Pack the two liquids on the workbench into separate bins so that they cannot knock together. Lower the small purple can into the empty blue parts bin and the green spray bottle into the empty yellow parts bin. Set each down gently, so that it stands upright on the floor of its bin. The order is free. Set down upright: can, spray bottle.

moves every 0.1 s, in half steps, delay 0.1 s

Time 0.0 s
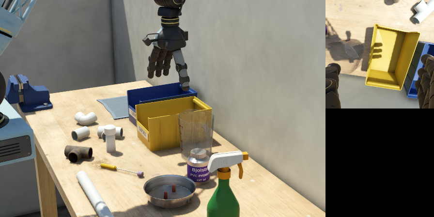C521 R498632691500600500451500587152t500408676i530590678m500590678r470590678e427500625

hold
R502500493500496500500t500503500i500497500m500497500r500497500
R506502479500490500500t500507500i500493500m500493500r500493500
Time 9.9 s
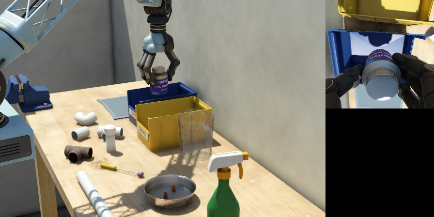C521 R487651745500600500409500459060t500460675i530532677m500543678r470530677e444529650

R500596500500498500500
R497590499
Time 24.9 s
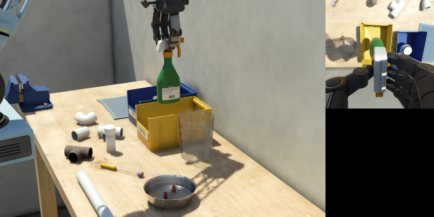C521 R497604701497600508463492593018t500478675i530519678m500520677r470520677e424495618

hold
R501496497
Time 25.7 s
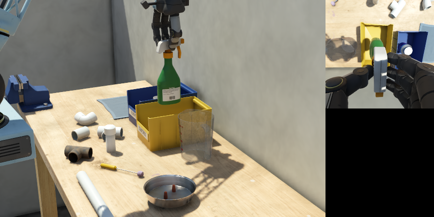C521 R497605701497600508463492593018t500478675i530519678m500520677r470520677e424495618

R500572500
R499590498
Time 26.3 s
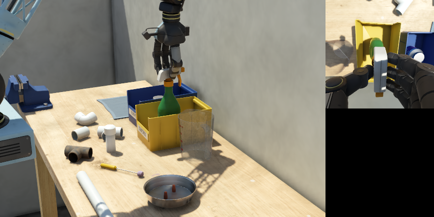C521 R498631701497600507463492593018t500478675i530519678m500520677r470520677e432501623

R499530498
R499520498
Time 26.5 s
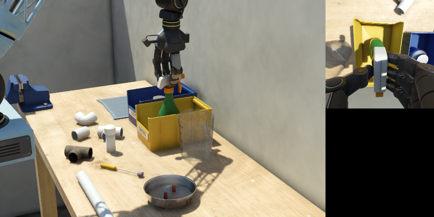C521 R498636701497600508463492593018t500478675i530519678m500520677r470520677e434503625

R500516500
hold
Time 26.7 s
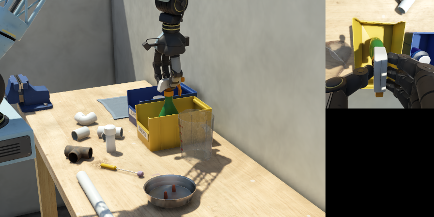C521 R498639701497600508463492593018t500478675i530519678m500520677r470520677e435504625

hold
Rr500486494
hold
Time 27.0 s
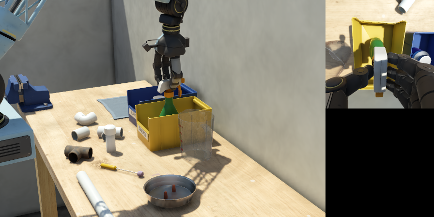C521 R498639701497600508463492593018t500478675i530519678m500520677r470520677e435505626

R499502498t500517494i500490497m500490497r500489496
Rt500506498i500497499m500497499r500496499
R498504501t500499500i500501500m500501500r500501500
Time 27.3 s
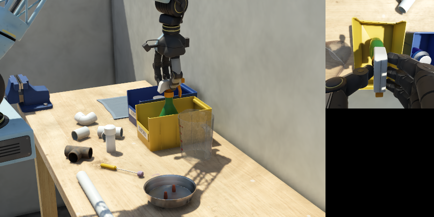C521 R498639701497600508463492593018t500478675i530519678m500520677r470520677e435505626

hold
Ri500501500m500501500r500501500
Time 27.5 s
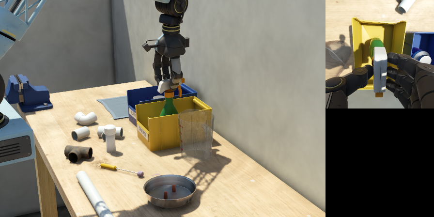C521 R498639701497600508463492593021t500477675i530521678m500521678r470521677e435505626

Rt500500499i500501500m500501500r500501500
Rt500498500i500503500m500503500r500503500
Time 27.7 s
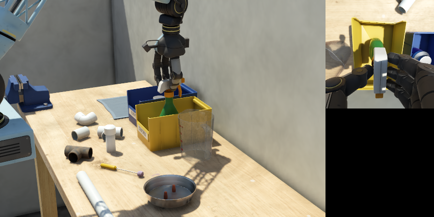C521 R498640701497600508463492593022t500476675i530521678m500522678r470522677e435505626

Rt500493500i500508500m500507500r500507500
R500498500t500487500i500511500m500510500r500510500
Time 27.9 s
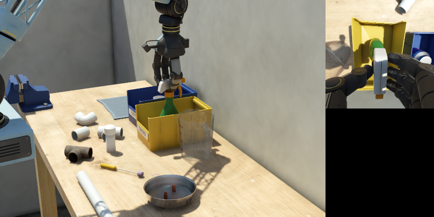C521 R497640701497600508463492593027t500474675i530524678m500524678r470525677e435505626

R500488500t500483500i500512500m500512500r500512500
R502474499t500484500i500512500m500512500r500512500
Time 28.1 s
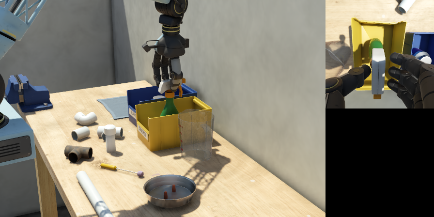C521 R497640701497600508463492593038t500468675i530530678m500529678r470530678e435505626

R499454498t500488500i500512500m500512500r500512500
R499438498t500490500i500512500m500512500r500512500
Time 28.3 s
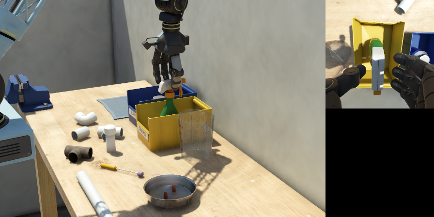C521 R498636701497600508463492593055t500458675i530537678m500537678r470537678e434504625

R500422500t500490500i500511500m500512500r500512500
R500414500t500489500i500511500m500512500r500512500
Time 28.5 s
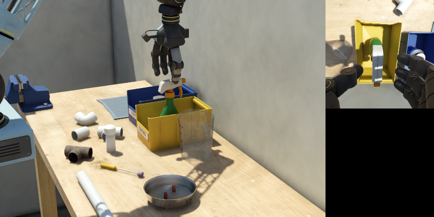C521 R497629701497600508463492593067t500453675i530544678m500544678r470544678e432502623

R500418500t500488500i500511500m500511500r500511500
R500430500t500488500i500512500m500511500r500511500
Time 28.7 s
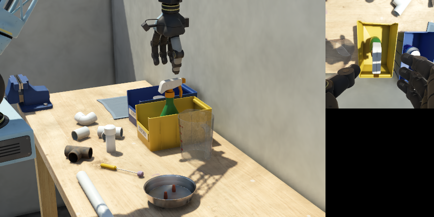C521 R497620701497600508463492593081t500447675i530551678m500551678r470551678e429499621

R502448499t500488500i500512500m500511500r500511500
R502464499t500491500i500510500m500510500r500509500
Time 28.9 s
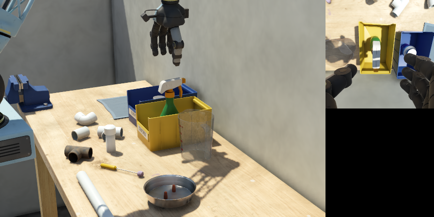C521 R497613701497600508463492593094t500440676i530558678m500558678r470558678e427497619

R500482500t500494500m500506500
hold
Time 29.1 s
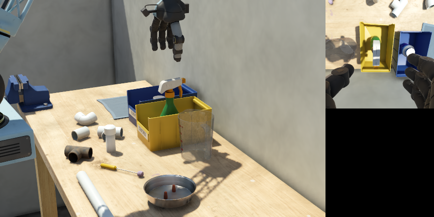C521 R498610700497600508463492593106t500435676i530564678m500564678r470564678e426496618

hold
hold
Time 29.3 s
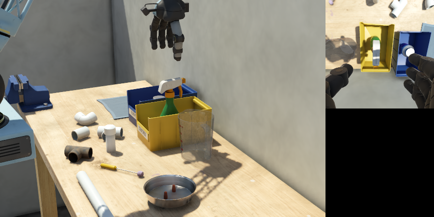C521 R497610701497600508463492593108t500433676i530565678m500565678r470565678e426496618

hold
hold
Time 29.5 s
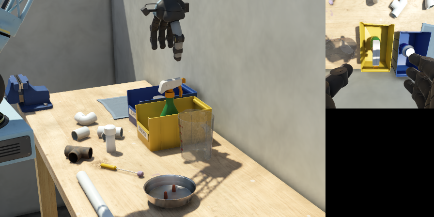C521 R498610701497600508463492593109t500433676i530566678m500565678r470565678e426496618

hold
hold
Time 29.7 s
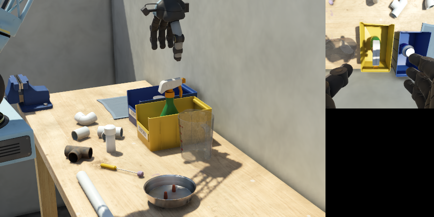C521 R498610701497600508463492593109t500433676i530566678m500565678r470565678e426496618

R500500500
hold
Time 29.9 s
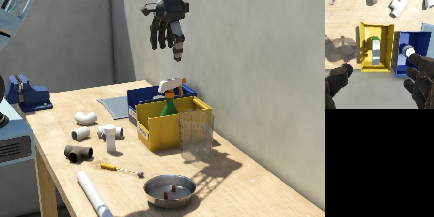C521 R498610701497600508463492593109t500433676i530566678m500565678r470565678e426496618

hold
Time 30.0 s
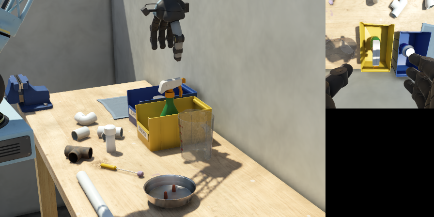C521 R498610701497600508463492593109t500433676i530566678m500565678r470565678e426496618

R500500500
done
